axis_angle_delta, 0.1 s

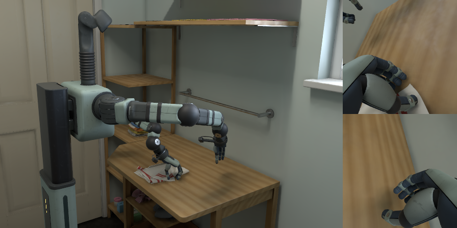R 572 -290 115, -2 -2 -100, 74 67 -3, 32, tips 13 17 104, 18 62 105, 3 62 105, -11 62 102. L 398 -171 18, 0 0 -100, -88 47 0, 30, tips 13 -18 104, 18 -61 106, 3 -60 105, -11 -61 102. Base. Camera -467 -1392 726, 55 80 -25, 82 -57 1

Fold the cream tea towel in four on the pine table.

right position: 0.0 0.0 0.0; gripper: 3.2; thumb: 0.0 0.0 0.0; index: 0.0 0.1 0.0; middle: 0.0 0.0 0.0; ring: 0.0 0.0 0.0
left position: 0.0 0.0 -0.6; gripper: 2.9; thumb: 0.0 0.0 0.0; index: 0.0 0.0 0.0; middle: 0.0 0.0 0.0; ring: 0.0 -0.1 0.0
base: 0.0 0.0 0.0
